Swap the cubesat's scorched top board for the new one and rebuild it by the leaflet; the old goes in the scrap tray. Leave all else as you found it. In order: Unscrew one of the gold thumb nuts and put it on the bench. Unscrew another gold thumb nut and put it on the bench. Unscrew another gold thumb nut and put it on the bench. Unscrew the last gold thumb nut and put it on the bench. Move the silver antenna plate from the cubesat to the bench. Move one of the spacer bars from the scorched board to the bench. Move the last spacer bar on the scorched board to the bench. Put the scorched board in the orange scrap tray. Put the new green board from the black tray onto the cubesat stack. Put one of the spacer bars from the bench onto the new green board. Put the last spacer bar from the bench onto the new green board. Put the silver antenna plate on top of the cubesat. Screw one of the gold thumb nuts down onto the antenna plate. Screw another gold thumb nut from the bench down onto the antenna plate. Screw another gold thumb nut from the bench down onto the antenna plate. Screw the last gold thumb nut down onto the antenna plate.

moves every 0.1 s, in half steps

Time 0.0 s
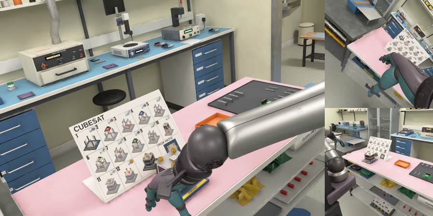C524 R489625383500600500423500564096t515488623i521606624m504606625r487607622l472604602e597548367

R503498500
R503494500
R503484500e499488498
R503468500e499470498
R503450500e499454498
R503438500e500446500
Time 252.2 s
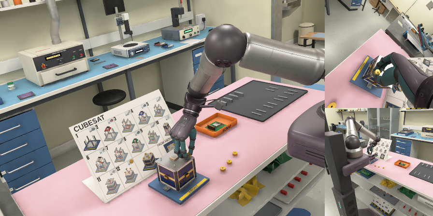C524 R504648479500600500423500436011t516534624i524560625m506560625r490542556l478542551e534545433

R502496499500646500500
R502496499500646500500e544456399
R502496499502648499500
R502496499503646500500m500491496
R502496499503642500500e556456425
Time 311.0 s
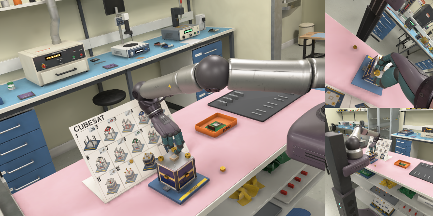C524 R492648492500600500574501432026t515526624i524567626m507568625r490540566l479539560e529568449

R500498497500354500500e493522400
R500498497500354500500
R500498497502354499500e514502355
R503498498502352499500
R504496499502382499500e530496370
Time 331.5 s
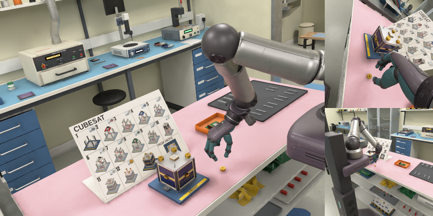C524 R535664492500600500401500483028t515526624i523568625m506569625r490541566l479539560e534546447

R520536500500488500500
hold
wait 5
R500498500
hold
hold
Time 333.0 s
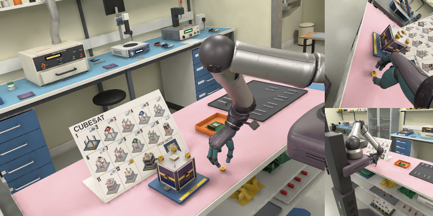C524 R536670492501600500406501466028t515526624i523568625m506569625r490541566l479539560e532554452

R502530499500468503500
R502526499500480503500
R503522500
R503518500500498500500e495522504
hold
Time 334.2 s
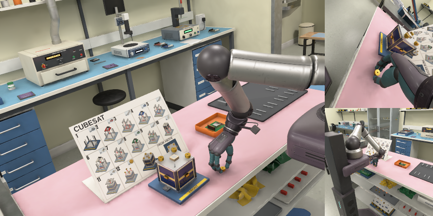C524 R535676492500600500411500455020t515529624i523564625m506564625r490541566l479539560e531561455

Ri500495500m500495500
Rt500503500i500495500m500495500
Rt499500500i500499500m500499500
Rt500509498i499496499m500496498r500500499l500500499
R503490500t502519494i499493497m500492496r500500497l500500497
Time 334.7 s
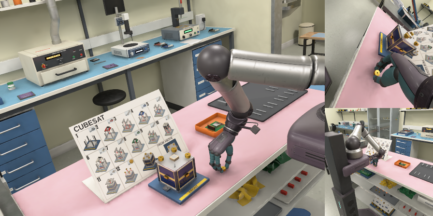C524 R535676492500600500411500455015t515530624i524560626m506561626r490541565l479539560e531561455

R502482499500498500500t503525491i498489496m499489495l501500497
R499468498500492500500t503523491r500500497
R498460497500478500500i498487496m499488495r500500497l501501498
R491448494500452500500i497486495l501500498
R484438492500426500500r500500497l500500498e502480473
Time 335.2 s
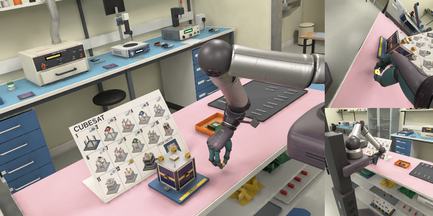C524 R535670491500600500417500444010t516535623i525560626m505558625r490541561l479540555e531557453

R479428488500404500500t502520492r500500497l500500498e501484464
R476424485500390500500e500486460
R475420486500382500500t501521492r499501498l500501498e502486459
R475420486499380498500e502486456
R474422485499380498500e503488450
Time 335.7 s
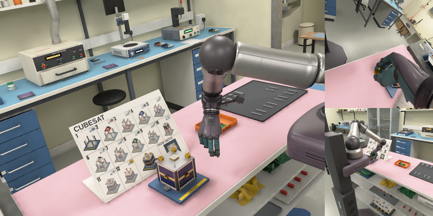C524 R529654488500600501481500402010t516534624i524560626m505558625r490541558l479540553e532553444

R468428481499380498500r500501498l500501498
R460442477499380498500
R451456472500380500500
R442472466500380500500
R436484461500382500500
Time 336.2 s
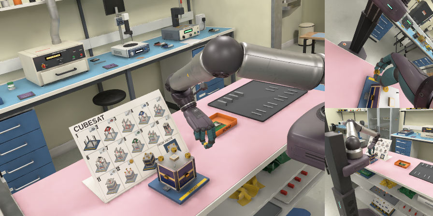C524 R520642483500600500565500424010t516534624i524560626m505558625r490542556l478541551e533551431

R432494459502382499500e505522424
R429496458502382499500e508524421
R428498457500380500500e513522418
R428496457500380500500
R429498456500382500500e525528406
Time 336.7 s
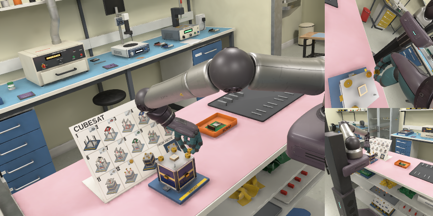C524 R506641475500600500600500494010t516534624i524560626m505558625r490542556l478541551e535555415

R430498457500384500500e530542397
R442502463500400500500t500521492i498485494m501491496r500501500e531550404
R456506471501422502500e527550422
R475512484501454502500e517540452
R490514493501478502500e508526477
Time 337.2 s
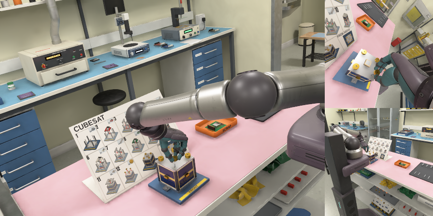C524 R492642467500600500576500566010t513534623i525559625m506559625r490543556l478541551e541564397

R499510498
R503506500t504521493m499489495
hold
Rt506521493i496487495
hold
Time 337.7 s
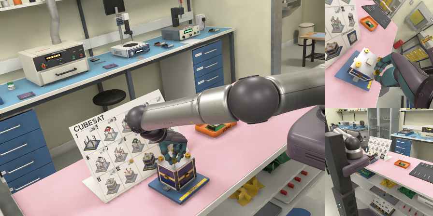C524 R491644467500600500574500568010t513534624i525559625m506559625r490543556l478541551e541565396

hold
R503500500
R503504500
R504506499
R504508499
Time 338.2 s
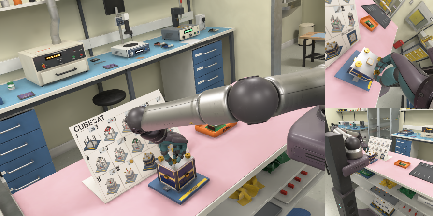C524 R491645467500600500574500568010t515533624i524559625m506558625r490543556l478541551e541566396

R504506499
R503506500
hold
hold
hold
R503502500t503522491i497486494m500491496
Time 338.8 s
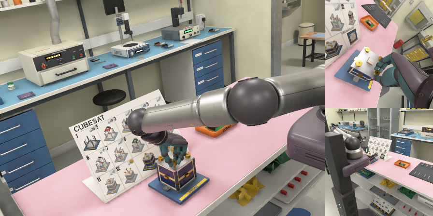C524 R491646467500600500574500568010t515533624i524559625m506558625r490543556l478541551e541566396

R503506500
R504508499
R504508499
R504506499500506500500
R503502500500512500500
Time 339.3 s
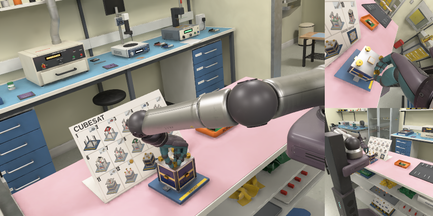C524 R492648467500600500574500567010t516533624i524559625m506558625r490543556l478541551e540567396

R503500500500528500500
R503500500500542500500
R503500500500566500500
R503500500500588500500
R503502500498614501500
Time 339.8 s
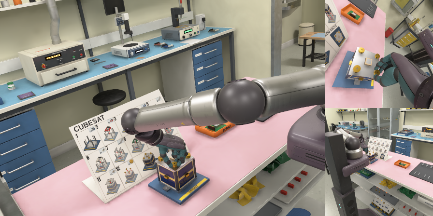C524 R491648467500600501593500536010t515533624i524559625m506558625r490543556l478541551e535569406

R503500500498632501500
R503500500498644501500e467484620
R501500502498648501500
R501500502498650501500
R503500500498650501500
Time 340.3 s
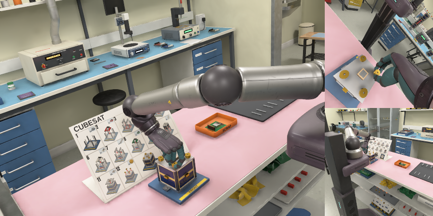C524 R491648467500600501579501439010t515533624i524559625m506558625r490543556l478541551e529566427

R501500502498650501500
R503500500498650501500
R503500500498650501500
R503500500498650501500
R503500500498650501500
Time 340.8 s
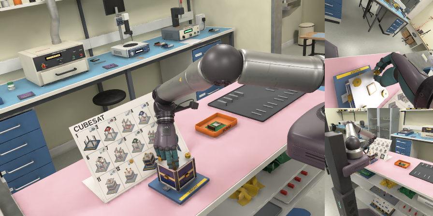C524 R491648468500600500481500402010t515533624i524559625m506558625r490543556l478541551e532554430

R503500500500650500500
R503500500500648500500e540446423
R503500500503648500500m500493497
R503500500503648500500e553460398
R504500499503646500500
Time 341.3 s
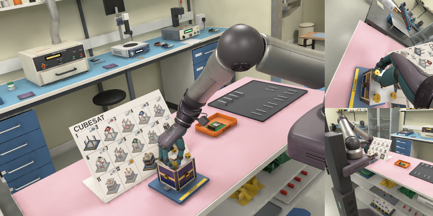C524 R491648468501600500404501474010t516532624i524558625m506557625r490543556l478541551e541542414

R504500499501624502500e554472415
R504500499501600502500
R504500499503582500500
R504500499502576499500e528460497
R504502499502574499500
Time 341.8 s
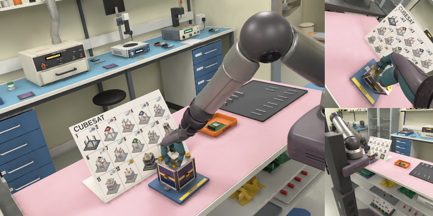C524 R492648468500600499413500549010t515533624i524559625m506558625r490543556l478541551e550535404

R503502500502574499500
R503500500503572500500
R500498500503576500500
R500498500502598499500
R500498500499622498500
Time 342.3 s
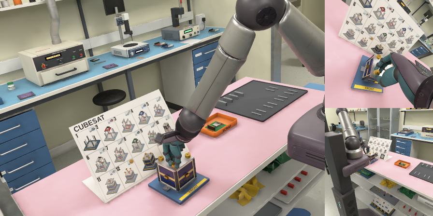C524 R492648467499600500455499589010t515533624i524558625m506558625r490543556l478541551e551523422

R502500499499640498500
R502500499499646498500
R502500499499648498500
R502500499497648500500e442580546
R502500499497648500500
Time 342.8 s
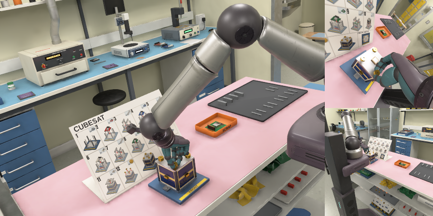C524 R492648467499600501557500582010t515533624i524558625m506558625r490543556l478541551e541535428

R502500499497640500500
R502500499499598498500t504524491
R502500499499552498500
hold
hold
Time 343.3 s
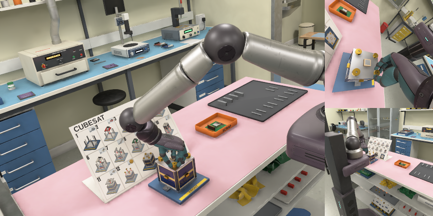C524 R492648467500600501595499531010t515533624i524559625m506558625r490543556l478541551e535545437

hold
R503500500498496501500t503518494i497489496m500495498
R503500500498494501500t501506498i499496499m500498499
R503500500498488501500t500499500i500501500m500501500
R502500499500482500500t500497500i500503500m500503500
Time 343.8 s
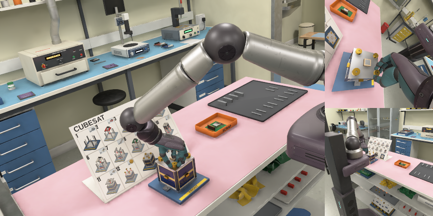C524 R492648467500600500594500533013t516531624i524560625m506558625r490543556l478541551e535544437

R502500499500468500500t500496500i500505500m500506500
R500500500501452502500t499494500i500508500m500510500r500500503l500500503
R501498502501418502500t499496500i500508500r500499504l500499503
R503496500501386502500i500504500m500505500r500498507l501498506e536440455
R504496499500364500500r500499504l500499503
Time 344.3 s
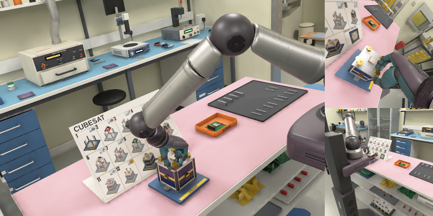C524 R492649467500600500564500577028t515526624i524569625m506568625r490541561l478540555e539538431

R504496499500354500500r500500504
R504496499500352500500r500500502l500500502
R503496498501356502500
R505498496500376500500r500500502
R505498496501400502500r500500502l500500502
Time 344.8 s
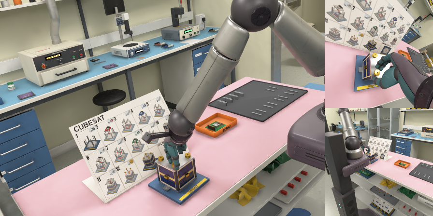C524 R492648467500600500468500595027t515525624i524568625m506567624r490541565l478540558e550524424

R503500498501416502500m501501501
R503502500500424500500r500499501
R507502500499428498500l501499501
R507500500499428498500e496574381
R506496498498428501500
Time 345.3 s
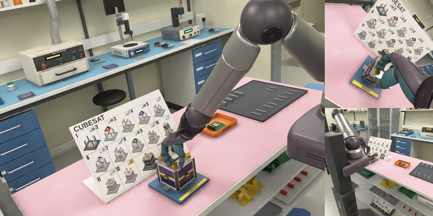C524 R492649467501600500422501562028t515525624i524569625m507568625r490540566l479539560e551528410

R500496497500422503500i500499500
R498496501500402503500
R498496504500380503500e447550542
R501496504498362501500
R501498504498356501500e438540597
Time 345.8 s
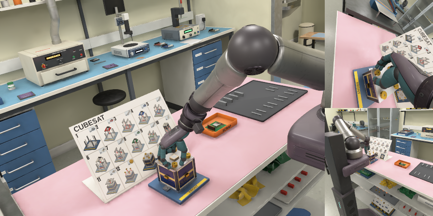C524 R492648467501600501401501485028t515525624i524568625m507568625r490540566l479539560e544542407

R502498503497354502500
R502498503497352502500e449550596
R501498502496352501500
R502498503497352500500
R501498502497354500500e469564556
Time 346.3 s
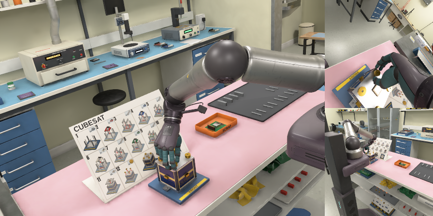C524 R492648467500600501468501405028t515525624i524568625m507568625r490540566l479539560e533552426

R500498503497354500500
R500500500499354498500e482556529
R500500500500352500500e488542517
R500498500500354500500
R498496501498354501500
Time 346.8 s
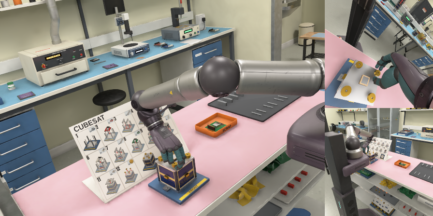C524 R492648468500600501569501428027t515526624i524568625m507568625r490540566l479539560e530563430

R499498498500354500500
R499498498500352500500
R499500496502352499500e524514395
R500498497502352499500
R500498497500352500500e552496369
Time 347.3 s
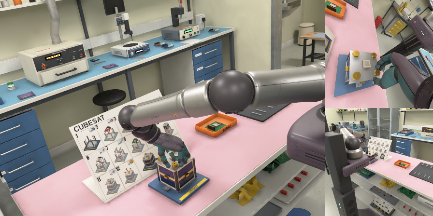C524 R491648467500600500596500528027t515526624i524568625m507568625r490540566l479539560e533566413

R502496499500360500500e562504366
R502496499503400500500
hold
hold
R502500499500496500500
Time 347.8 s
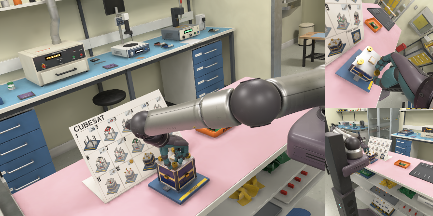C524 R491648467500600500568500574027t515526624i524568625m507568625r490540566l479539560e542567395

hold
hold
hold
Rt500504500i500496500m500495500
R503498500501502502500
Ri500496500m500495500
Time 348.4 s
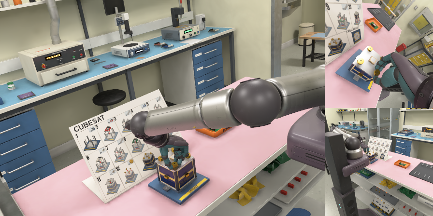C524 R491648467500600500568500574020t515529624i524564625m507564625r490540566l479539560e542566395

R503498500500504500500t500503500i500496500m500495500
R503500500500504500500t500503500i500496500m500495500
R503500500500508500500t500503500i500496500m500495500
R502500499498516501500t500499500m499500500
R502498499498528501500t501507498i499497499m499496498r500500499l500501499
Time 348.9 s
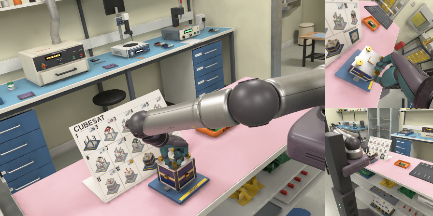C524 R491648467500600500572500569016t515530624i525561626m506561626r490540566l479539560e541567396

R500500500500550500500t502516495i498493498m499491496r500500497l500500497
R501500502500574500500i498492497l501500497
R501500502500604500500i498491497m500491496r500500497l501500497
R502498503498624501500t502516495i498489497m500490496r500500497l501501497
R502498503498638501500t502519493i498489496m500489495
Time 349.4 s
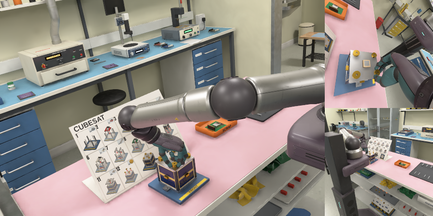C524 R491648467500600501600500509012t515533624i524561626m506560625r491540562l479540555e533570410

R502498503498642501500t502521492i498488495r500500497l500500498e469484618
R502498503500644500500r500500497l500500498
R504498502498644501500i498488496m499488495l500500498
R504498502498644501500r499501497l500501498
R504498502498644501500
